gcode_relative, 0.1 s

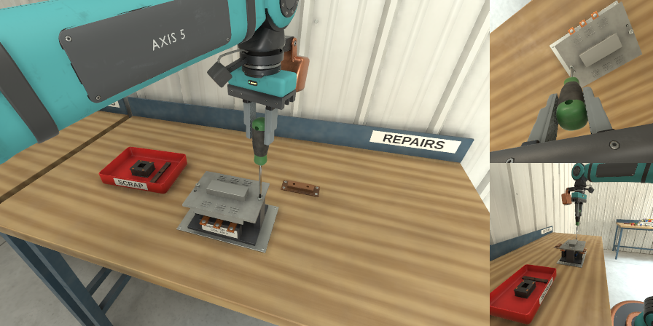R 559 -168 269, 1 0 -100, 29 96 0, 31. Base. Camera 146 -290 515, 76 28 -59, 34 -94 -2

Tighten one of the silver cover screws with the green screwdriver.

G91 G1 X0.4 Y0.8 Z0.0 A0.0 B0.0 C-11.4 S0.0
